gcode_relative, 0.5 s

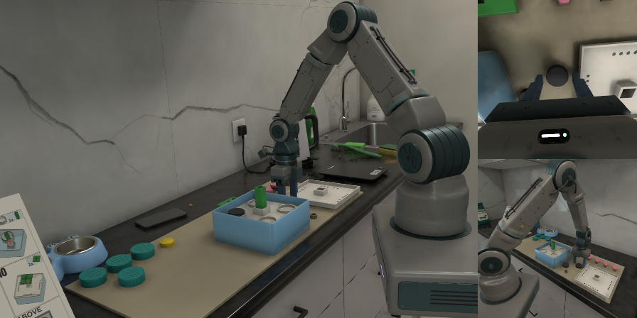R 400 -313 32, -1 1 -100, -42 -91 -1, 56. Base. Camera 260 975 506, 21 -95 -25, -98 -20 -7

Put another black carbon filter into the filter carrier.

G91 G1 X-0.2 Y-0.4 Z-1.4 A0.0 B0.0 C0.0 S31.3
